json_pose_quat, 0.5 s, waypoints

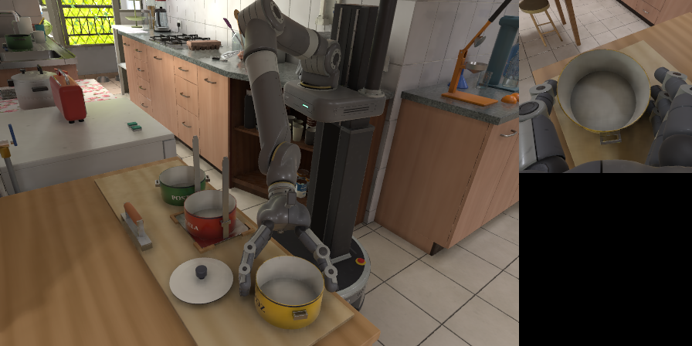R 562 653 54, 34 77 -54, 92 -40 0, 145, tips 0 -86 176, 30 83 178, 0 83 178, -30 83 178. Camera 861 1076 559, -42 -78 -46, -89 45 4
{"arm": {"position": [0.562, 0.653, 0.054], "rotation": [0.262, -0.736, -0.479, -0.400], "gripper": 0.145, "thumb": [0.000, -0.086, 0.176], "index": [0.030, 0.083, 0.178], "middle": [0.000, 0.083, 0.178], "ring": [-0.030, 0.083, 0.178]}}

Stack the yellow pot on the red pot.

{"arm": {"position": [0.561, 0.654, 0.054], "gripper": 0.123, "thumb": [0.000, -0.073, 0.176], "index": [0.030, 0.070, 0.178], "middle": [0.000, 0.071, 0.178], "ring": [-0.030, 0.070, 0.178]}}
